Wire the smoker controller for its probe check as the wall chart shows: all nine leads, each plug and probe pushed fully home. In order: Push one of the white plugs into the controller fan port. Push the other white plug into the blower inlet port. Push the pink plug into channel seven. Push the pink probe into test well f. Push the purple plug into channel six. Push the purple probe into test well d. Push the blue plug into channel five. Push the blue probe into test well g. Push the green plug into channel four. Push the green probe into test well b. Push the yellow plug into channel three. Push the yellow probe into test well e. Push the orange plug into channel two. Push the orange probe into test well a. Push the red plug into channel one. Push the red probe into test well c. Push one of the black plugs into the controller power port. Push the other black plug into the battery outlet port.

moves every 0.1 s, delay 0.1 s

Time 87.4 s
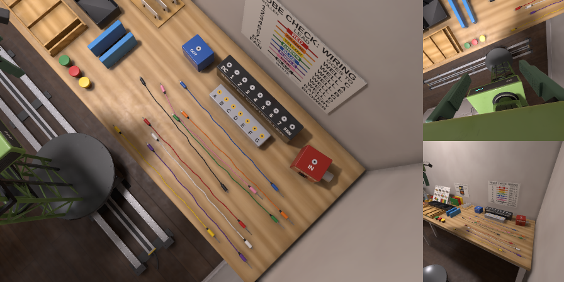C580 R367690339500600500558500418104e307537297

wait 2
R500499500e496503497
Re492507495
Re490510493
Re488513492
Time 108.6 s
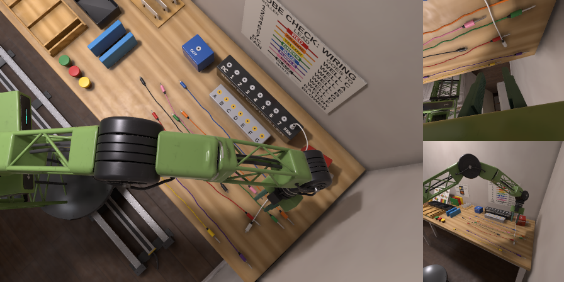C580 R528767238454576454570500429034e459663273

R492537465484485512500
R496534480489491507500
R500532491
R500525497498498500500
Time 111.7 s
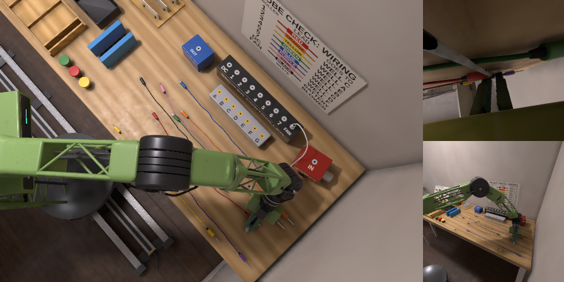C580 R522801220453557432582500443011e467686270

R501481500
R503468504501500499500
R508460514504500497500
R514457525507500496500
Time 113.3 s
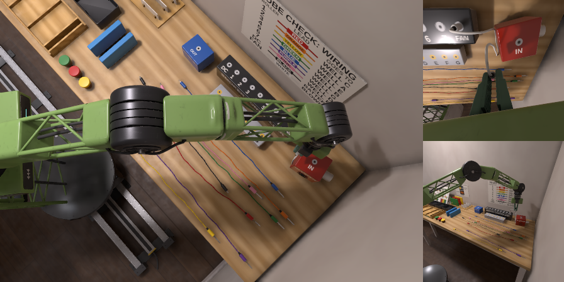C580 R565762289494599490584500445011e459664290

R525502514518499489500
R522501502518499489500
R518500491518500489500
R515501483518500489500
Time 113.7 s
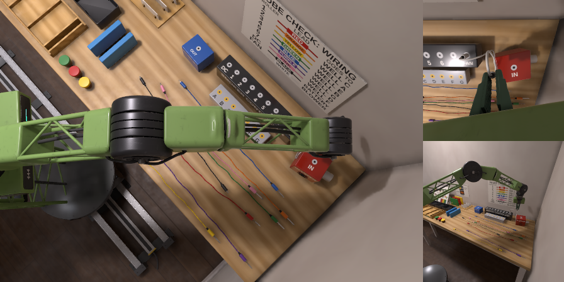C580 R575763291509598515584500446011e459664282

R513501478517500489500
R513502477516500490500
R511507481513500492500
R507513486509500494500
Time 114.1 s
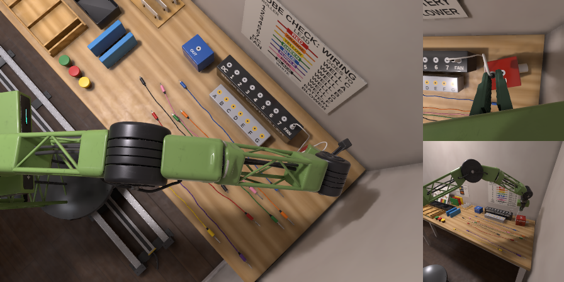C580 R580763283523590536584500446011e459664270

R503520492505500496500
R501523497
R501522499
R500517500
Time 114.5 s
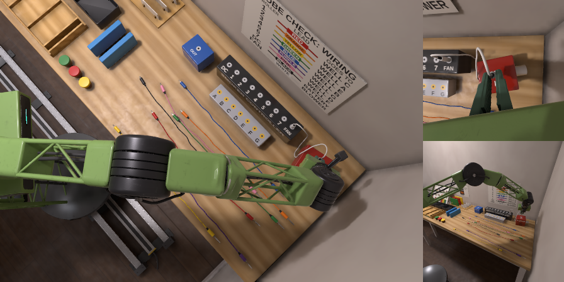C580 R581772281526588540585500447011e460668267

R500510499
R500505500
hold
hold
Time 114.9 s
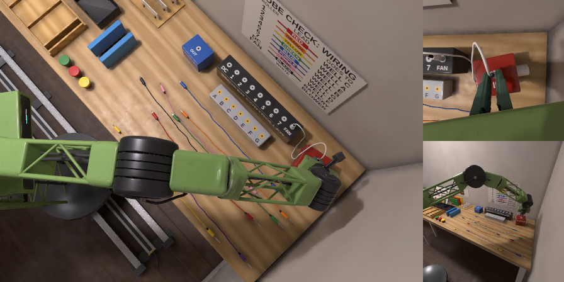C580 R581775281526588540584500446011e461670267

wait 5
R500500500501500499500
R500500500502500499500
R500501499503500499500
R501502499503500499500
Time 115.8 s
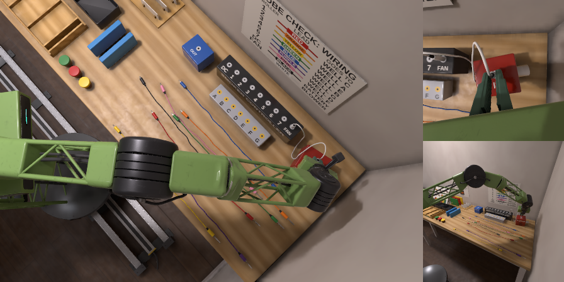C580 R581775281527586542584500446011e461670266

R501504500
R500507500
R500510500
R500511500
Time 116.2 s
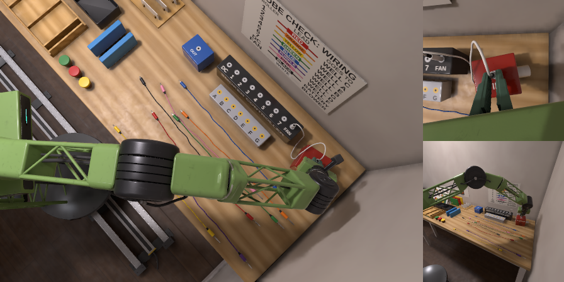C580 R581777281528585544584500446011e461671265

R500513500
R500514500
R500513500
hold
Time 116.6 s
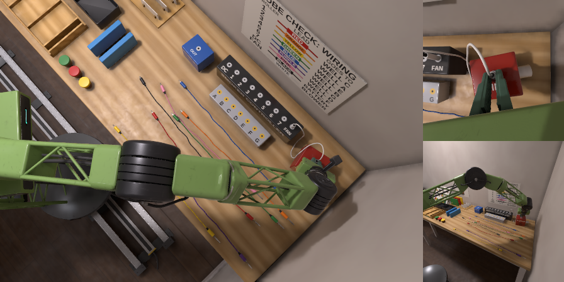C580 R581779281528585545584500446011e462672265

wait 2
R500507500
R500504500
R499502500
R499500500
hold
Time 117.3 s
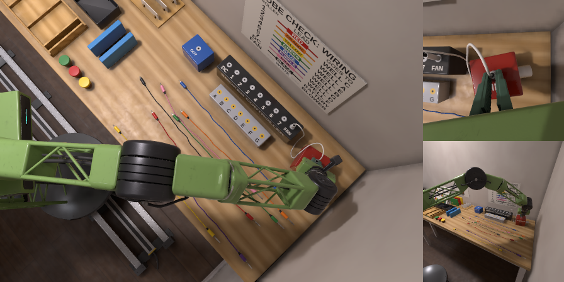C580 R581779281528585544584500446011e462672265

hold
R500500499499499500513
hold
hold
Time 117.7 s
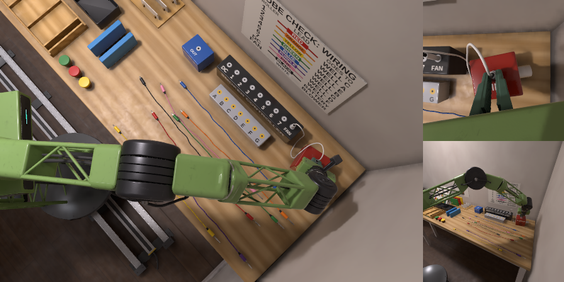C580 R581779281528586544585500447016e462672265

hold
R499498500
R498494498
R496486494
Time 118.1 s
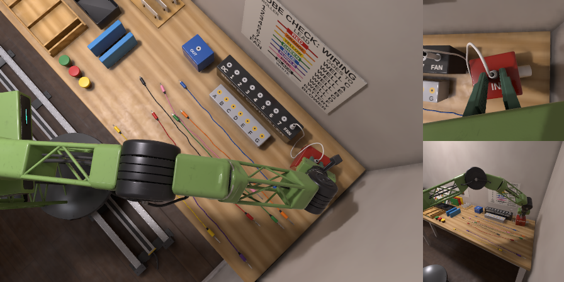C580 R581779281527586543585500447024e461671265

R494476490
R492468487
R490464485
R489468487500501501500
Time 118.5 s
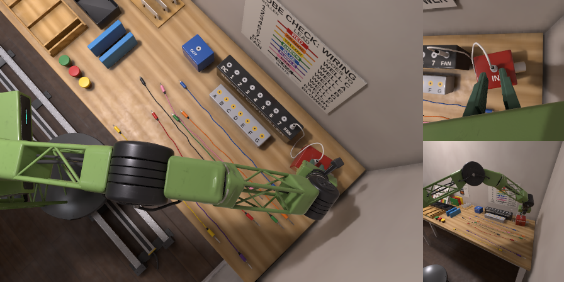C580 R578767276528586543585500447024e457661262

R487473492499503502500
R480483502496508503510
R471491513492513506500
R463496521490517508500
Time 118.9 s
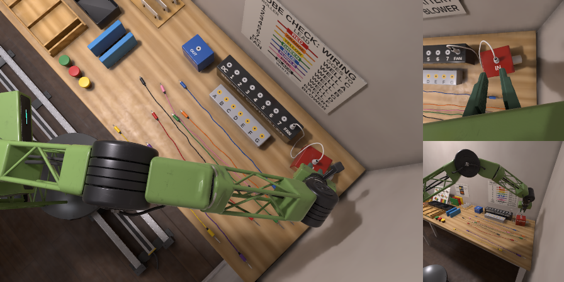C580 R571758274528588538580500440032e450647266

R460500524490519509500
R459500523491520510500
R459500524491520512500
R458501525492519513500
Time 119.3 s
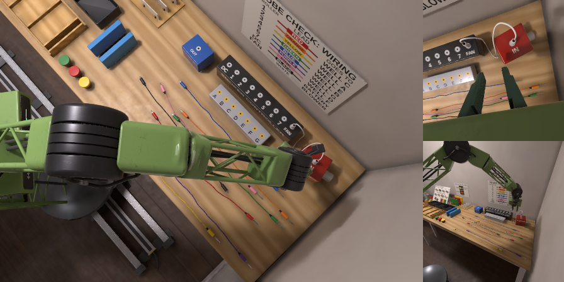C580 R554757284524595518559501420034e441633279

R456501526492520513500
R454500527493522514500
R451500530494524516500
R448501532495525518500
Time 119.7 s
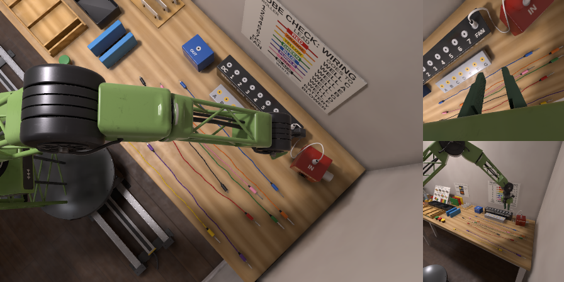C580 R534757296508600503532501405034e435626291

R445501533497525519500
R444500533499526519500
R444500533501526519500
R445500534502526520500
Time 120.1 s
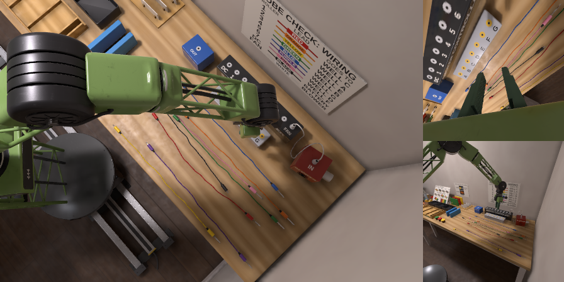C580 R511757310482598502493501400034e432623299

R445500535504526519500
R445500535506526519500
R445499535508526518500
R446501535510526517500
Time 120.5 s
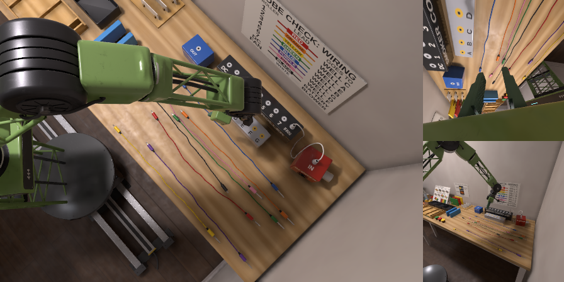C580 R487757325461590519456500410034e429620301

R446506535512526516500
R447514535513526514500
R449523534513526513500
R452529532514524511500
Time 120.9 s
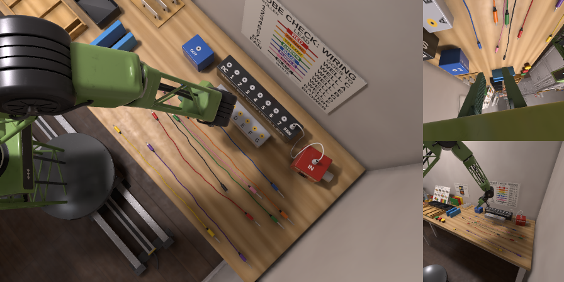C580 R464761340456575550426501433034e428619300

R457533528513522509500
R466536522511517507500
R476536516508513504500
R487535509505507502500
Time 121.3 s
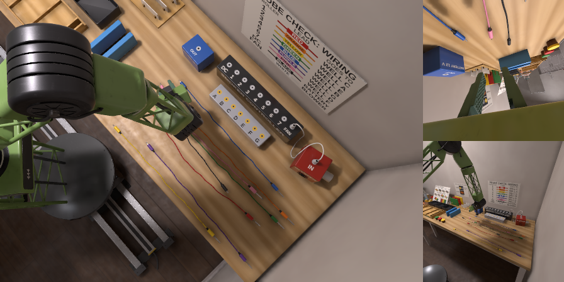C580 R447776351466560572410500457034e437629301

R495530504502503501500
R499523501
R499516500
R500509500
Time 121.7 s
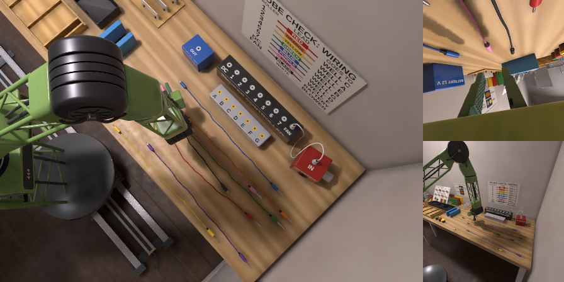C580 R445787353469557576408500462034e443638302

R501505500
hold
hold
hold
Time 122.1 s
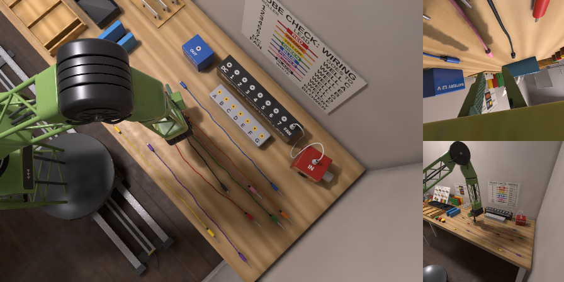C580 R445789353469557576408500462034e444639302

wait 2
R499502502500500500488
R498506504
R497513508500499500500
R496518511500498500500
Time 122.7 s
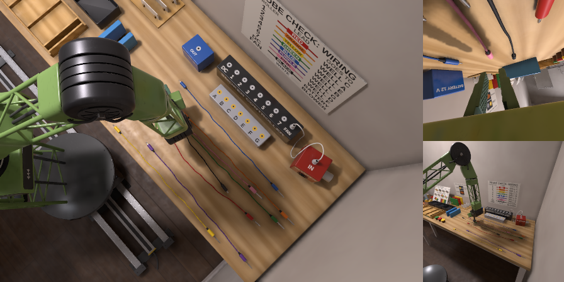C580 R444792355468557576408500461022e446642304

R497520509
R498519505500499500500
R499515502
R499511501
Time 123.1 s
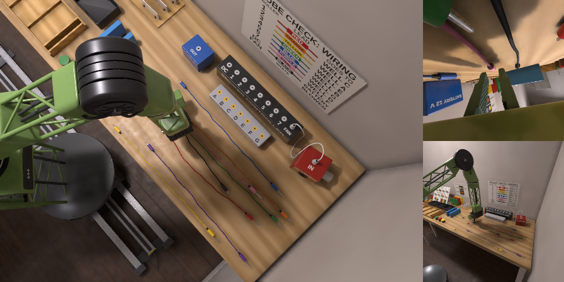C580 R443800357467557575409500459022e450649308

R500506500
R500503500500500500478
R500502501
R500503501
